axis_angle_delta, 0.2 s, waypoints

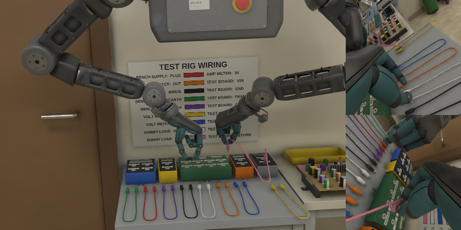R 230 -66 154, 47 -4 -88, 13 99 3, 0, tips 15 37 125, 17 53 126, 7 44 67, -10 41 60. L 148 63 139, -1 1 -100, -1 100 1, 7, tips 15 -31 124, 16 -63 125, 6 -44 74, -10 -40 66. Base. Camera -1296 153 610, 97 -3 -23, -4 -100 -4

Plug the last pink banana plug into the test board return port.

right position: 3.0 -0.1 0.0; rotation: 0.15 0.97 -0.20 9.9; gripper: 0.1; thumb: 0.1 0.6 -0.2; index: 0.1 -0.7 -0.2; middle: 0.0 0.0 0.0; ring: 0.0 0.0 0.0
left position: 0.0 0.0 -0.1; rotation: -0.05 0.99 -0.11 0.9; gripper: 0.8; thumb: 0.0 0.0 0.0; index: 0.0 0.0 0.0; middle: 0.0 0.1 -0.1; ring: 0.0 0.0 0.0
base: 0.0 0.0 0.0
